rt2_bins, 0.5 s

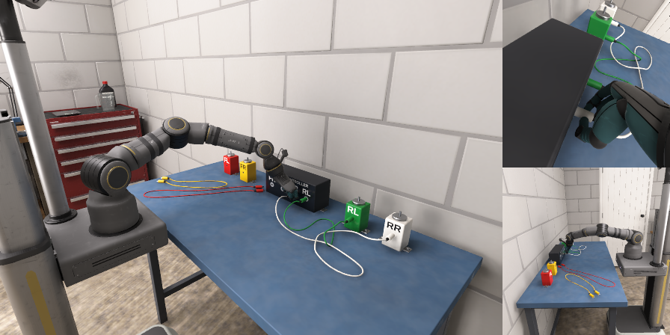R 639 -182 36, 42 19 -89, -14 -95 -27, 2, tips 12 28 90, 15 48 91, 6 38 52. Base. Camera -122 -855 526, 60 72 -34, 76 -65 -2

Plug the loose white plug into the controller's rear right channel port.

0 129 128 128 128 128 128 252 125 117 133 125 140 135 128 128 128 128 128 128
